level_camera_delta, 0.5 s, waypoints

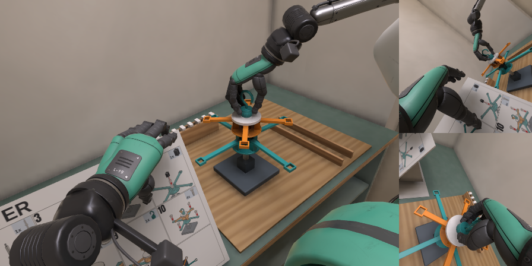R 88 334 567, 1 100 -1, -97 1 25, 22, tips 15 27 124, 22 63 126, 4 66 125, -12 58 122, -28 60 109. L -99 298 334, 1 74 67, -38 62 -68, 96, tips 15 12 123, 21 -106 124, 4 -106 125, -13 -107 122, -28 -104 102. Base. Camera 565, -5 57 82, 100 9 0

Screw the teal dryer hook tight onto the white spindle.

R499500502501626499485t502516495i499488496m500495498r500500500l500500500 L500500500 B500500500
